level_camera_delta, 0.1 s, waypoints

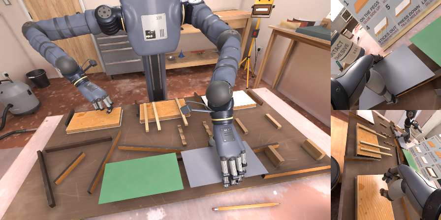R -294 401 524, 0 100 0, 89 0 -46, 24, tips 15 27 124, 24 67 125, 7 66 126, -10 41 66, -21 39 60. L 138 438 261, 0 100 0, -14 0 99, 96, tips 16 20 118, 21 -113 120, 4 -108 124, -12 -111 119, -28 -103 102. Base. Camera 482, -4 63 78, 100 6 0

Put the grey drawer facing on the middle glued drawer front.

R501500500499500500499t500500500i500499500m500501500r500500499l500501499 L499480501500500500500t499495502i500510504m500501500r500502501l500500500 B500500500
